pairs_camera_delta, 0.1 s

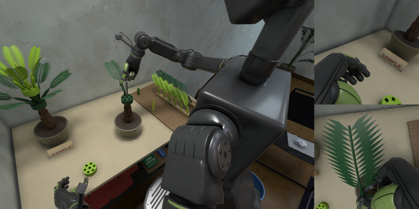R -175 -109 750, -33 93 -15, -29 5 95, 0, tips 16 36 124, 16 58 125, 6 45 62, -10 43 56, -22 42 51. L -325 307 607, -10 -11 99, 99 4 10, 58, tips 15 -11 124, 21 -83 126, 4 -83 125, -13 -84 122, -28 -85 109. Base. Camera 745, 9 -75 -66

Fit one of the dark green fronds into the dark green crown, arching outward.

R: position x=+0 y=+2 z=+1 rotation rx=+0.0 ry=+0.1 rz=-0.2 grip=-1 thumb thumb_x=+1 thumb_y=+14 thumb_z=-5 index index_x=+2 index_y=-13 index_z=-5 middle middle_x=+0 middle_y=+0 middle_z=+0 ring ring_x=+0 ring_y=+0 ring_z=+0 little little_x=+0 little_y=+0 little_z=+0 | L: position x=+0 y=+0 z=+0 grip=+1 thumb thumb_x=+0 thumb_y=+0 thumb_z=+0 index index_x=+0 index_y=+0 index_z=+0 middle middle_x=+0 middle_y=+0 middle_z=+0 ring ring_x=+0 ring_y=+0 ring_z=+0 | base forward=+0 left=+0 turn_left=+0.0
